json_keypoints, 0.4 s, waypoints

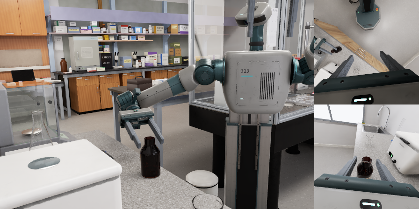R 561 -422 1035, 74 53 -41, 59 -81 0, 75. L 522 -42 1387, -3 -3 -100, -4 100 -3, 105. Camera 1419 -226 1351, -96 -19 -21, -19 98 -3
{"right": {"points": [471.9, -486.1, 1083.6, 532.7, -383.3, 1034.4, 588.6, -460.5, 1034.7]}, "left": {"points": [525.3, -38.1, 1506.9, 519.4, 20.4, 1385.0, 524.4, -104.4, 1389.0]}}

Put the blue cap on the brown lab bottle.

{"right": {"points": [435.5, -560.5, 1123.8, 466.3, -462.2, 1045.9, 540.0, -521.1, 1058.9]}, "left": {"points": [550.2, -69.7, 1390.6, 500.3, -56.2, 1265.5, 551.0, -166.4, 1296.0]}}
